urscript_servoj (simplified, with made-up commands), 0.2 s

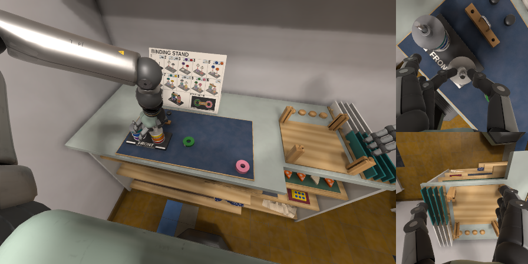R joints -20 129 12 96 -73 35 23, 472 -504 240, 0 0 -100, 0 100 0, 126, tips 0 -75 145, 23 74 147, 0 74 147, -23 74 147. L joints 123 38 -131 120 -71 -5 -60, 516 284 107, 24 25 -94, 71 -70 0, 17, tips 0 19 145, 23 -78 145, 0 -16 146, -23 -78 145. Torso joints 673. Base. Head 12 50. Camera 130 14 595, 63 13 -77, 20 -98 0
right: servoj([-0.3508, 2.2568, 0.2161, 1.6789, -1.2682, 0.6092, 0.4035])
right: rq_move(0)
right: set_thumb([0.000, -0.075, 0.145])
right: set_index([0.023, 0.074, 0.147])
right: set_middle([0.000, 0.074, 0.147])
right: set_ring([-0.023, 0.074, 0.147])
left: servoj([2.1427, 0.6688, -2.2848, 2.0865, -1.2471, -0.0794, -1.0446])
left: rq_move(221)
left: set_thumb([0.000, 0.019, 0.145])
left: set_index([0.023, -0.078, 0.145])
left: set_middle([0.000, -0.016, 0.146])
left: set_ring([-0.023, -0.078, 0.145])
set_torso([0.673])
set_base([0.000, 0.000, 0.0000])
set_head([0.2009, 0.8728])

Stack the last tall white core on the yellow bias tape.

right: servoj([-0.3510, 2.2549, 0.2154, 1.6800, -1.2670, 0.6072, 0.4040])
left: servoj([2.1689, 0.6481, -2.2855, 2.0889, -1.2487, -0.0486, -1.0258])
left: rq_move(197)
left: set_thumb([0.000, 0.026, 0.145])
left: set_index([0.023, -0.086, 0.141])
left: set_middle([0.000, -0.023, 0.146])
left: set_ring([-0.023, -0.085, 0.141])
set_torso([0.674])
set_base([0.000, 0.000, -0.0002])
set_head([0.1993, 0.8730])
